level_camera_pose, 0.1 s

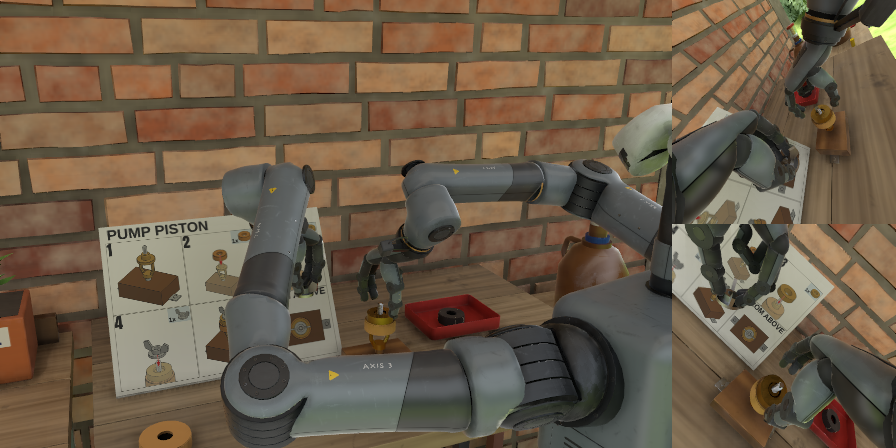R 84 462 1031, -2 100 4, -51 -5 86, 61, tips 17 8 124, 27 85 125, 6 85 125, -13 40 63. L -53 414 992, 3 100 4, -52 5 -85, 12, tips 16 -33 123, 25 -62 124, 6 -61 124, -14 -43 56. Camera 1425, 0 29 96, 100 -1 0
R521616508498600504449495586061t500500500i500500500m500500500r500500500 L487604498503600504448505415012t500500500i500500500m500500500r500500500

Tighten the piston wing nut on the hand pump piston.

R523608510498600505449495586061t500499500r500500503 L492603499503600504448505415000t501490497i499506499m500504498
